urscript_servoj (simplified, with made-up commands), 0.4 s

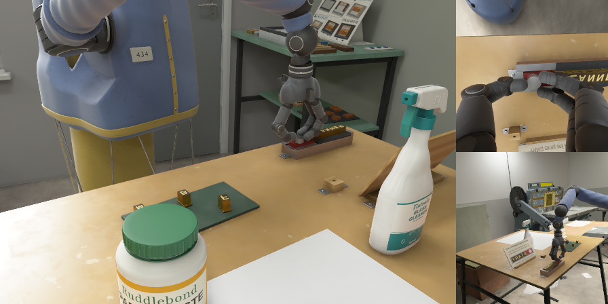R joints 113 13 -104 114 -67 15 121, 611 122 46, 1 9 -100, 32 94 9, 16, tips 0 -19 157, 15 20 161, -15 20 161. Torso joints 587. Base. Camera 1165 -745 456, -62 67 -41, 72 69 2
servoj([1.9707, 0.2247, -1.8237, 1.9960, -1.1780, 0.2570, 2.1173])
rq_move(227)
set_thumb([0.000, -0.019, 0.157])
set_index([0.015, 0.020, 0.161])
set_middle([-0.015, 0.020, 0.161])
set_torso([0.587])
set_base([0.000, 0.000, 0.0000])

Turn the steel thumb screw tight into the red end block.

servoj([1.9450, 0.2328, -1.7930, 1.9990, -1.2102, 0.2397, 2.4430])
rq_move(252)
set_thumb([0.000, -0.004, 0.149])
set_index([0.015, 0.003, 0.151])
set_middle([-0.015, 0.004, 0.151])
set_base([0.000, 0.000, 0.0004])
